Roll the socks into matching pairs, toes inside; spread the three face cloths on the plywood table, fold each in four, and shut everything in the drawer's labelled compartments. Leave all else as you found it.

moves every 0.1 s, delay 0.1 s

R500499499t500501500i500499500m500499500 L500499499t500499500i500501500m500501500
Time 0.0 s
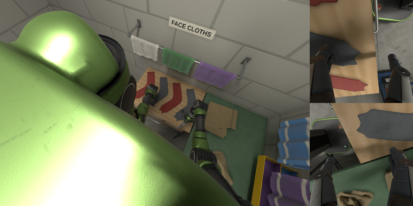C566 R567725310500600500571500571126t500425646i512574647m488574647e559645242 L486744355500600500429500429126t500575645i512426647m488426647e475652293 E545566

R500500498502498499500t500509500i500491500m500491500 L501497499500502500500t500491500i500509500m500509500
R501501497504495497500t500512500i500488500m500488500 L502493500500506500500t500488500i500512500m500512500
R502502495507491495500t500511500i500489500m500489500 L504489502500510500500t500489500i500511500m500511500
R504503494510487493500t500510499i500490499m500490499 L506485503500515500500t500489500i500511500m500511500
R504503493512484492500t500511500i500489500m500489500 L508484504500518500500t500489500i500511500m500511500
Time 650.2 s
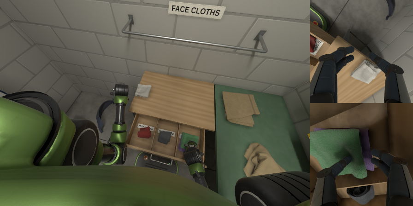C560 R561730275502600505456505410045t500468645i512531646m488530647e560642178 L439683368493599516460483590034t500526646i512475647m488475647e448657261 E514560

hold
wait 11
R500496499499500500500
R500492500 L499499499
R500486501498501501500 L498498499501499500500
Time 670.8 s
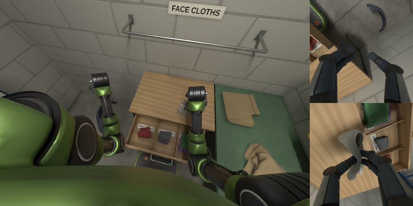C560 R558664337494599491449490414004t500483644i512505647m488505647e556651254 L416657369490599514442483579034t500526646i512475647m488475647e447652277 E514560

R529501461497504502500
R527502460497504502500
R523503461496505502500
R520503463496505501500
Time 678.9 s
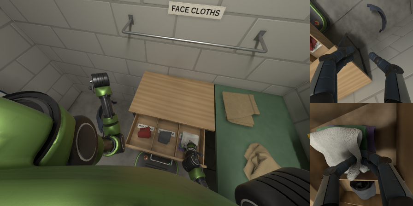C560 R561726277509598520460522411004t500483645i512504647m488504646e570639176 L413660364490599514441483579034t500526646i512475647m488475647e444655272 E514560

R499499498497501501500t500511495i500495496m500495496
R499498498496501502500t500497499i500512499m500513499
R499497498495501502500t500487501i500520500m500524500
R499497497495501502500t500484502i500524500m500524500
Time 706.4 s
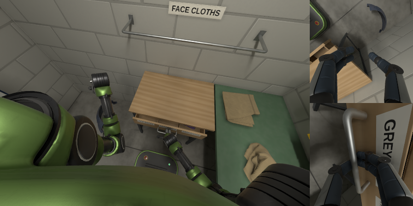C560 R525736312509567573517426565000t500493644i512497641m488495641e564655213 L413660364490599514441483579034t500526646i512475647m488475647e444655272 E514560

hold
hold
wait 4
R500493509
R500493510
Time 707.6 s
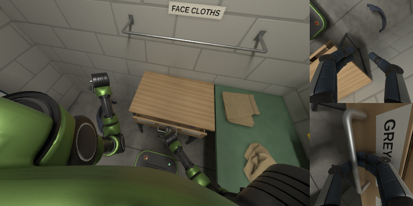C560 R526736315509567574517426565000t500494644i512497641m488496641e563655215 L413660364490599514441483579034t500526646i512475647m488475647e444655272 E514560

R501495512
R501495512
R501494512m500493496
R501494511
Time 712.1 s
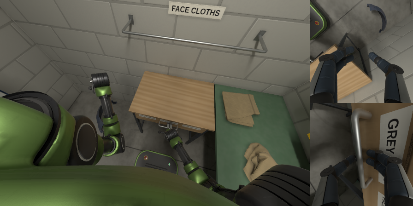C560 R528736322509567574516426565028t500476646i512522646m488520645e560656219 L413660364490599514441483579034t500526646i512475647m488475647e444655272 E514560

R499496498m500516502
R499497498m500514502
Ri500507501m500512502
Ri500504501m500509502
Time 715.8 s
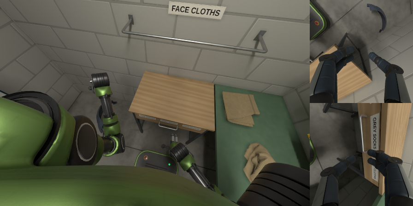C560 R531710290507570571517429568029t500477645i512523647m488522647e580646194 L413660364490599514441483579034t500526646i512475647m488475647e444655272 E514560

hold
hold
hold
hold
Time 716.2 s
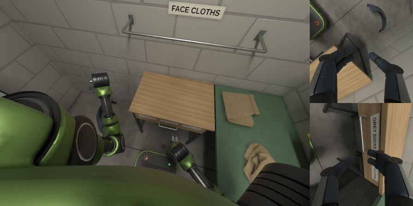C560 R531710290507570571517429568029t500477645i512523647m488522647e580646194 L413660364490599514441483579034t500526646i512475647m488475647e444655272 E514560

done
